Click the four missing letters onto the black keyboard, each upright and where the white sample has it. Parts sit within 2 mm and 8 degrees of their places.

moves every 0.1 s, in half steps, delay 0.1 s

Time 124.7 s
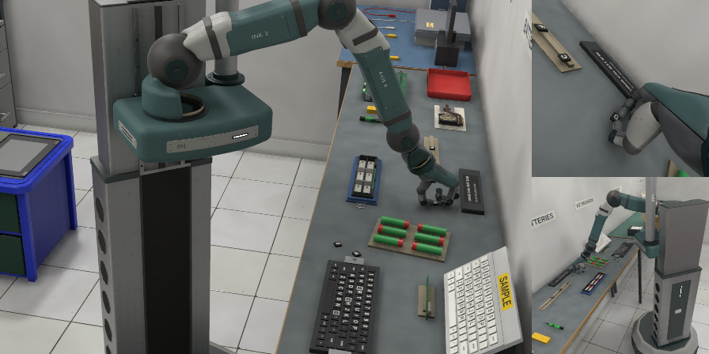C528 R618731653500600508600499507004t518533606i519559608m506545565e543605635

Rt500501500i500499500
Rt500499500i500501500
Rt500496501i500503500
Rt500494501i500505500
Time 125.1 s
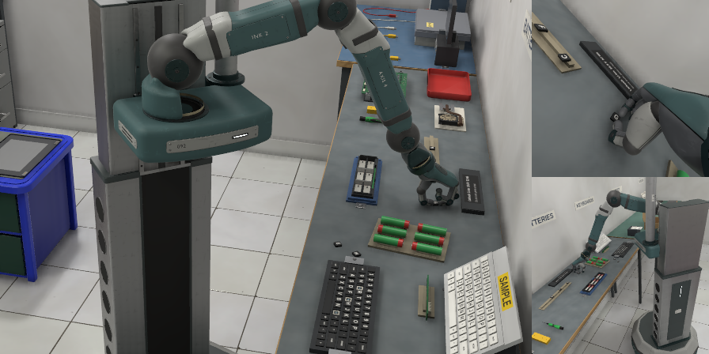C528 R618731653500600508600499507004t518533606i518560608m506545565e543605635

Rt499492501i499509500m500499504
Rt499494500i499506500m500500506
Rt499496500m500500506
Rm500500505
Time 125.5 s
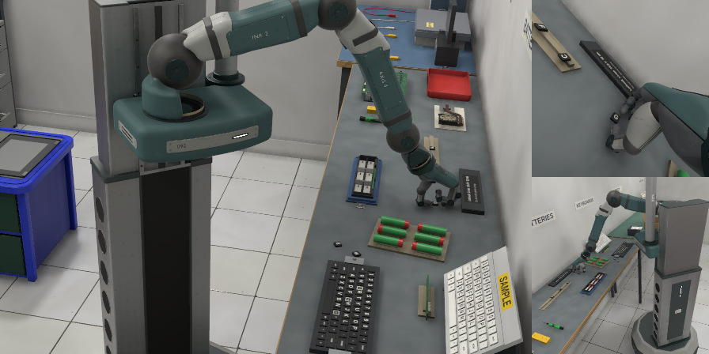C528 R618732653500600508600499507016t517525607i517568608m506544569e543605635

hold
Rm500500502
hold
Rm500500501
Rt500501500
R499498502t500501499
R500498506502502499500
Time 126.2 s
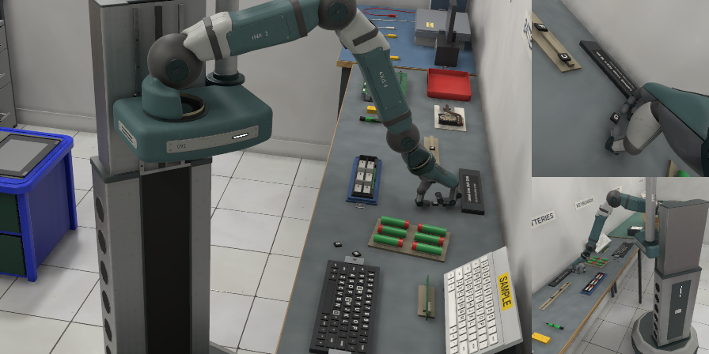C528 R618732653500600508600499507016t517524607i517568608m506544574e543605635

R500500508t500501500
R500502508
R499502504500500500500
hold
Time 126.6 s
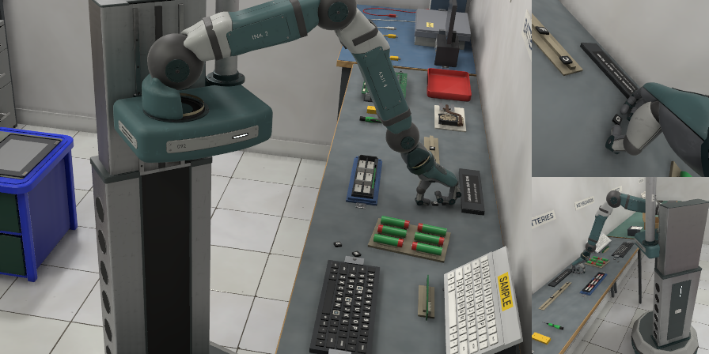C528 R618732654500600509600499507015t517525606i517568608m506544574e543605636

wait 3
Rt501505500i501495500
hold
Ri500495500
Ri500495500
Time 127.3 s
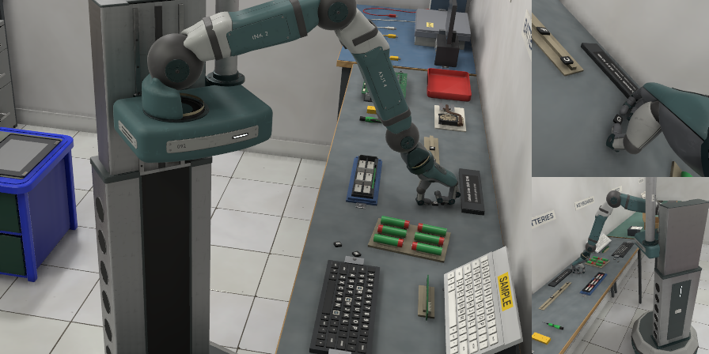C528 R618732654500600509600499507009t518529606i518564608m506544574e543605636

Rt500502500i500495500
Rt500502500i501495500
Rt500503500i501495500
Rt500499499i500499499
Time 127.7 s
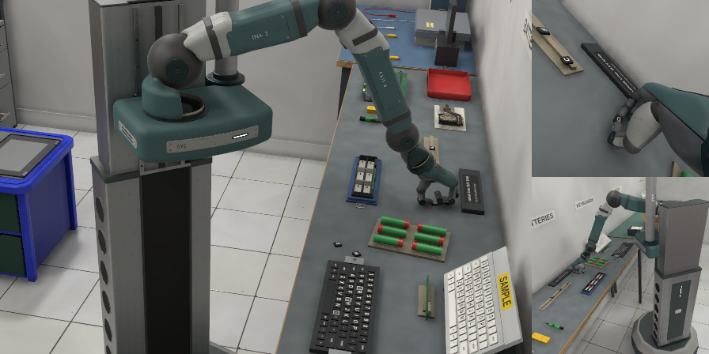C528 R618732654500600509600499507004t518532607i518559608m506544574e543605636

R500502500t500502498i500498498m500500498
Rm500500497
Rt500504499i500497499m500500497
Rm500500497
